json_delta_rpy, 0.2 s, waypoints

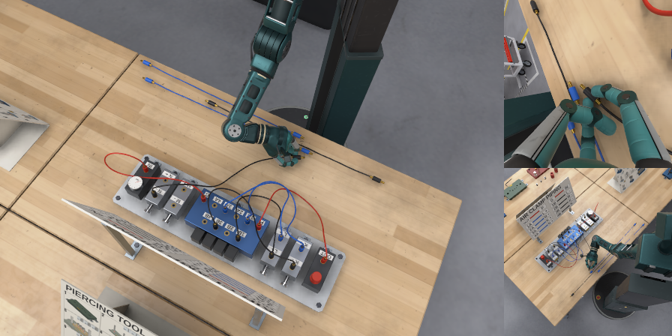R 79 329 19, -61 5 -79, 79 -6 -62, 22, tips 0 29 106, 13 7 152, -12 7 152. Base. Camera 272 968 1233, -4 -44 -90, -100 4 2

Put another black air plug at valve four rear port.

{"arm": {"position": {"x": -0.4, "y": -0.3, "z": 1.6}, "rotation": {"roll": -0.1, "pitch": 0.1, "yaw": 0.0}, "grip": 0.05, "thumb": {"thumb_x": 0.0, "thumb_y": -0.1, "thumb_z": 0.1}, "index": {"index_x": -7.0, "index_y": -2.5, "index_z": -2.9}, "middle": {"middle_x": 8.2, "middle_y": -3.7, "middle_z": -4.1}}}
